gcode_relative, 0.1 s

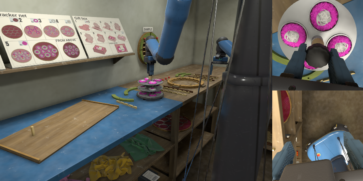R 572 -187 932, 0 0 -100, -42 -91 0, 94. L 579 309 946, 0 0 -100, -96 -29 0, 42. Base. Camera -789 405 1233, 95 1 -30, 0 -100 -1

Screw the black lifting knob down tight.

T2 G91 G1 X0.5 Y0.2 Z0.0 A0.0 B0.0 C0.0 S34.6
